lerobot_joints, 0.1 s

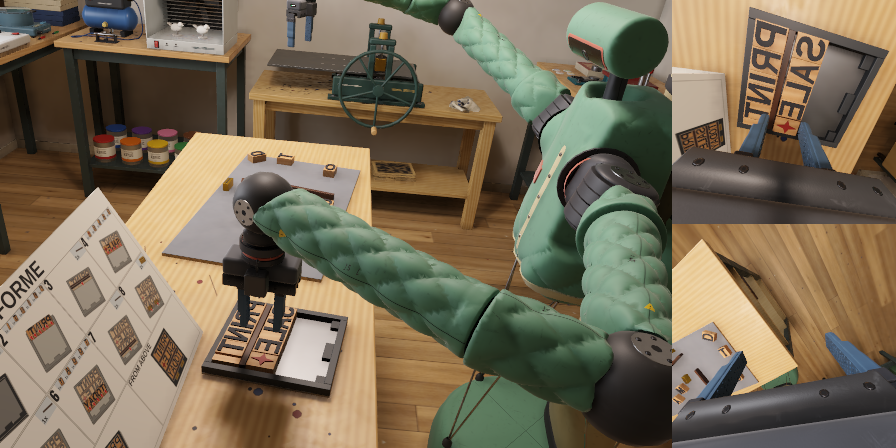R joints 123 52 -110 75 -72 101 -146, 856 -498 301, 0 0 -100, -22 -98 0, 110. L joints 105 82 -98 108 94 -95 -62, 651 586 81, 1 0 -100, -100 -3 -1, 42. Torso joints 527. Base. Camera 455 1272 652, 12 -87 -48, -98 -18 8
{"right_j1.pos": 123.1, "right_j2.pos": 51.7, "right_j3.pos": -110.0, "right_j4.pos": 75.0, "right_j5.pos": -72.4, "right_j6.pos": 101.3, "right_j7.pos": -145.7, "right_grip.pos": 100, "left_j1.pos": 105.1, "left_j2.pos": 81.9, "left_j3.pos": -98.0, "left_j4.pos": 108.3, "left_j5.pos": 93.9, "left_j6.pos": -95.2, "left_j7.pos": -62.0, "left_grip.pos": 38, "t1.pos": 527.3, "forward.pos": 0.0, "left.pos": 0.0, "turn_left.pos": 0.0}

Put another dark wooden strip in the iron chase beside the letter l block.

{"right_j1.pos": 123.1, "right_j2.pos": 51.6, "right_j3.pos": -110.0, "right_j4.pos": 74.9, "right_j5.pos": -72.4, "right_j6.pos": 101.3, "right_j7.pos": -145.7, "right_grip.pos": 100, "left_j1.pos": 106.4, "left_j2.pos": 76.9, "left_j3.pos": -99.5, "left_j4.pos": 109.2, "left_j5.pos": 95.4, "left_j6.pos": -94.3, "left_j7.pos": -55.0, "left_grip.pos": 20, "t1.pos": 526.9, "forward.pos": 0.0, "left.pos": 0.0, "turn_left.pos": 0.0}
